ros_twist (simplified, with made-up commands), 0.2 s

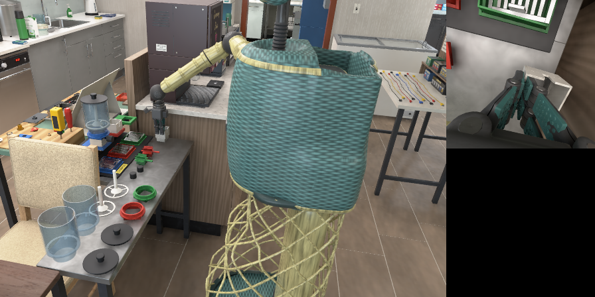R 622 -666 72, -1 0 -100, -15 -99 0, 2. Base. Camera 126 1157 952, 6 -88 -46, -99 -10 4

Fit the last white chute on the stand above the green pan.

twist: {linear: {x: 0.007, y: 0.007, z: 0.090}, angular: {x: 0.00, y: 0.00, z: 0.00}}
gripper: {position: 0.000}
cmd_vel: {linear: {x: 0.000, y: 0.000}, angular: {z: 0.00}}
